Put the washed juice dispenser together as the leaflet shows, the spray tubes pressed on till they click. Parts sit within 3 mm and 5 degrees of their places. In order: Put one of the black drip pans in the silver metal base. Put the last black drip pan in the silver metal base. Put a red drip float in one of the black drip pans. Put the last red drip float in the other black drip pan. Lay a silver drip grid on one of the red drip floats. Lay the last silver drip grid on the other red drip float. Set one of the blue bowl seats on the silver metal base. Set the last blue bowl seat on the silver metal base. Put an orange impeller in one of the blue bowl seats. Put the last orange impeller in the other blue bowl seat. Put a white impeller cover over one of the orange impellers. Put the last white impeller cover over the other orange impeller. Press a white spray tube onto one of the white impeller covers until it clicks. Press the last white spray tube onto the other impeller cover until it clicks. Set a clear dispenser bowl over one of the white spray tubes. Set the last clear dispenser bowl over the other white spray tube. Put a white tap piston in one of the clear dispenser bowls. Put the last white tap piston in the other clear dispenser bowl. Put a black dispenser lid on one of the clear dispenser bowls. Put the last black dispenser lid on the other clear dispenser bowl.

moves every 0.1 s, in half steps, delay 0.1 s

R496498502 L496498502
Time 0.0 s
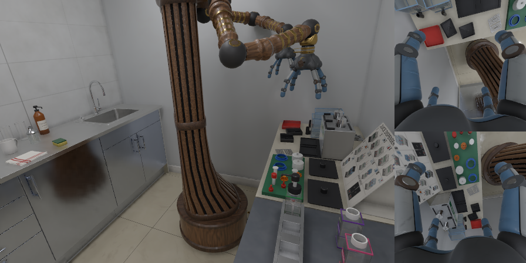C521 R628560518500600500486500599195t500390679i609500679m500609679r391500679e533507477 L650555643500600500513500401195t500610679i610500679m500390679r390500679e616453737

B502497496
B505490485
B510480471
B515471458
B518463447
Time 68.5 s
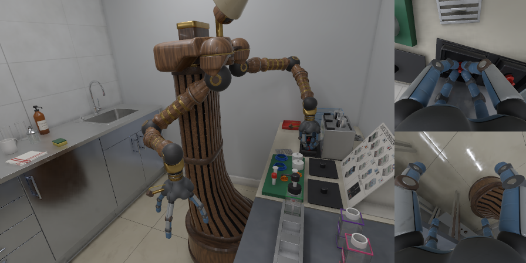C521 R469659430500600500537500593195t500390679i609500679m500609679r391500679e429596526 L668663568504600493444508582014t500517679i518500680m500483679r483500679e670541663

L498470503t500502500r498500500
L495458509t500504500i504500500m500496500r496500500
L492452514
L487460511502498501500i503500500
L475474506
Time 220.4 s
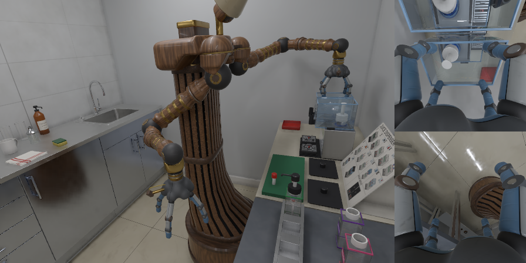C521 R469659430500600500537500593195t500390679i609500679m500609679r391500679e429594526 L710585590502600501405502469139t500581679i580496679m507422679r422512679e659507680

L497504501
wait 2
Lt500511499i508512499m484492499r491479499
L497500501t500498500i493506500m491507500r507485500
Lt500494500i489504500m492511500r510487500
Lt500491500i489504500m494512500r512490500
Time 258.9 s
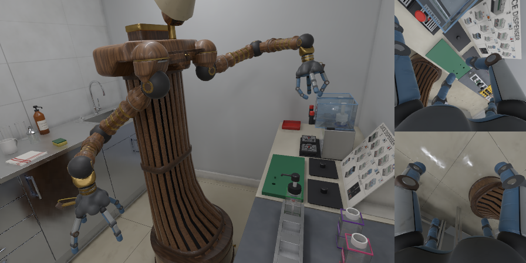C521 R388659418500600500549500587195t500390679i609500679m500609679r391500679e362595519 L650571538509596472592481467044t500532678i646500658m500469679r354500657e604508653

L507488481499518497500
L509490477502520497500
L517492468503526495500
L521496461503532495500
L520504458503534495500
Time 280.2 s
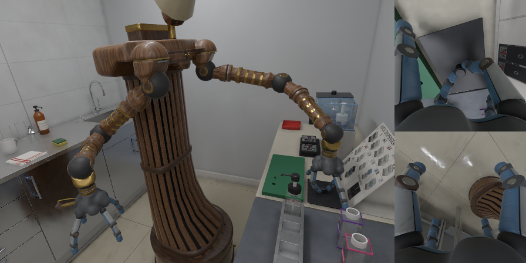C521 R388659418500600500549500587195t500390679i609500679m500609679r391500679e362594519 L635666462500600500600500508021t500519678i632500669m500478678r364500666e613554556

L499496502t500478487i498500501r508500505
L499482502500498500500i495500503r507500504
L499462502500494500500i494500503r507500504
L499432502500488500500e510470515
L501408503500480500500i496500502m500531480r505500503e513456522
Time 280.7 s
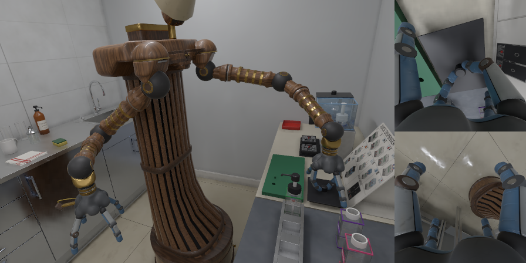C521 R388659418500600500549500587195t500390679i609500679m500609679r391500679e362594519 L635662462500600500599500510021t500519678i626500673m500479678r375500673e614552556

L501396503500474500500i495500502r504500502e512444514
L499394502499474502500
L500394504499474502500t500479487i495500502m500530481
L501394505502474501500i496500502r501500500
L506394513502474501500
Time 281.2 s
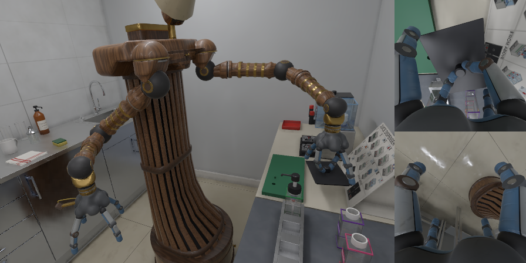C521 R388659418500600500549500587195t500390679i609500679m500609679r391500679e362594519 L635635462500600499594500533021t500519678i619500676m500479678r381500676e617536562

L511394521501472503500r502500500
L518398532501474503500r503500501
L525404540500474500500
L529412552500474500500
L534418560502474501500
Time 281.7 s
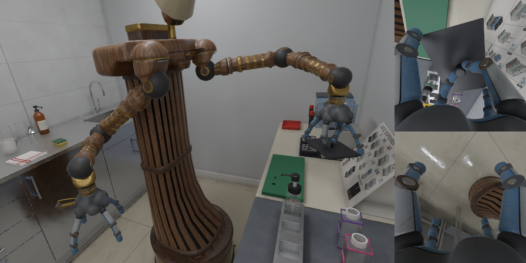C521 R388659418500600500549500587195t500390679i609500679m500609679r391500679e362594519 L640604470501600500581500558021t500519678i616500677m500479678r384500677e619517574

L541428568502474501500
L545438573499474502500
L549448582499474502500
L549456585502474501500
L549462585502474501500
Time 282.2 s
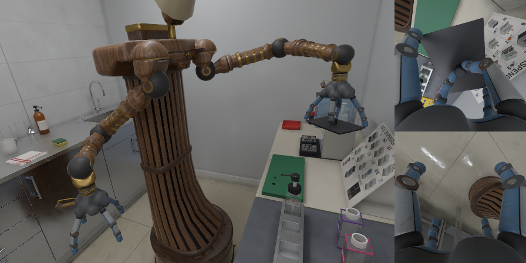C521 R388659418500600500549500587195t500390679i609500679m500609679r391500679e362594519 L652587490500600500564500577021t500519678i616500677m500479678r385500677e620507591

L551464586502474501500
L551464586500474500500
L551464586500474500500
L551464586502474501500
L551466586500472500500
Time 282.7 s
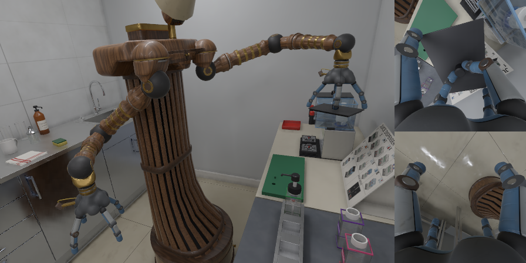C521 R388659418500600500549500587195t500390679i609500679m500609679r391500679e362594519 L665578512500600500544500590021t500519678i616500677m500479678r385500677e618502605

L551466586500472500500
L551466586503474499500e491496539
L551468586503474499500e491496534
L551476586500474500500
L552484589500474500500
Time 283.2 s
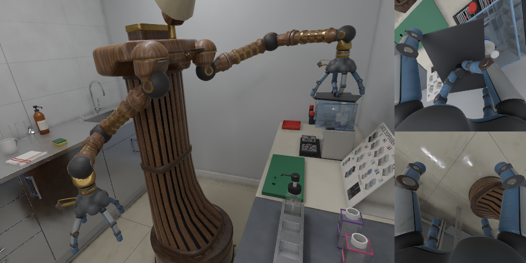C521 R388659419500600500549500587195t500390679i609500679m500609679r391500679e362594519 L680569536500600500519500598021t500519678i616500677m500479678r385500677e615499617

L549498585501474498500m498530481
L540520570501478498500
L529538550501482498500
L514540527501486498500
L502530508500490500500
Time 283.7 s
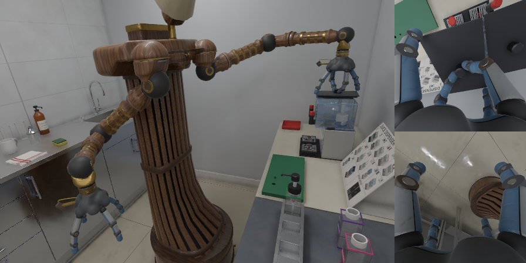C521 R388659419500600500549500587195t500390679i609500679m500609679r391500679e362594519 L693574557500600500495500600021t500519678i616500677m499479678r385500677e614502625

L497518501
L497506498m500530481
L496500500501500498500
L497498501
hold
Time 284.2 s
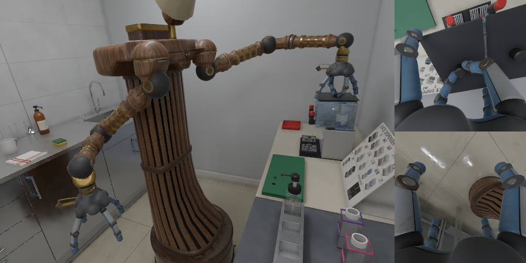C521 R388659419500600500549500587195t500390679i609500679m500609679r391500679e362594519 L693578557500600500492500600021t500519678i616500677m499479678r385500677e615504625

hold
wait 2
L497496498
L495496497
hold
hold
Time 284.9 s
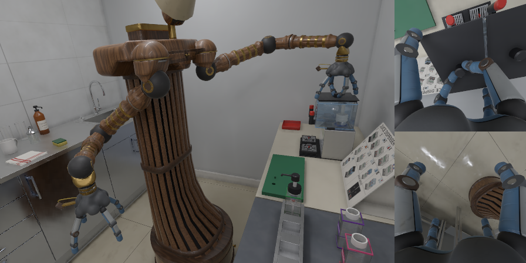C521 R388659419500600500549500587195t500390679i609500679m500609679r391500679e362594519 L693578557500600500492500600021t500519678i616500677m499479678r385500677e615503625

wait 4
L497500501504500500500
L497502498509502501500
L498504496
L498506499503500499500
L498504499
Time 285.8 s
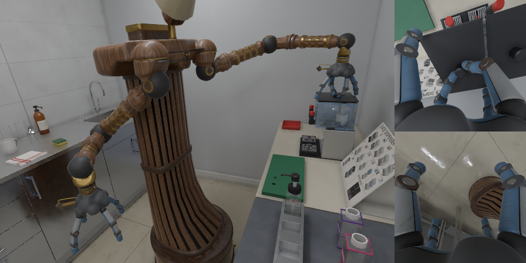C521 R388659418500600500549500587195t500390679i609500679m500609679r391500679e362594519 L693579557499600504493496600021t500519678i616500677m499479678r385500677e615503623

L498498496
L499498497
L499498497497500501500
L497502501496500500500m501530481
L497504505494500499500
